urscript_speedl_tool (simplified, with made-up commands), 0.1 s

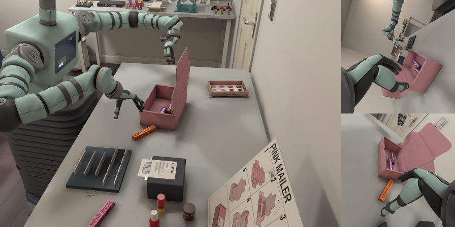R -150 602 886, 0 100 0, 82 0 58, 81, tips 13 -11 103, 17 89 104, 3 89 105. L 12 556 1246, 22 87 -44, 37 35 86, 34, tips 13 -16 105, 18 -63 106, 4 -62 106. Base. Camera 726, 1 56 83, 100 -1 0

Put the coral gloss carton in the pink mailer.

right: speedl(in_tool([0.000, 0.000, 0.000, 0.00, 0.00, 0.00]), a=5)
right: rq_move(0)
right: set_thumb([0.000, 0.000, 0.000])
right: set_index([0.000, 0.000, 0.000])
right: set_middle([0.000, 0.000, 0.000])
left: speedl(in_tool([0.000, 0.000, 0.000, 0.00, 0.00, 0.00]), a=5)
left: rq_move(145)
left: set_thumb([0.000, 0.000, 0.000])
left: set_index([0.000, 0.000, 0.000])
left: set_middle([0.000, 0.000, 0.000])
set_base([0.017, 0.068, -0.28])
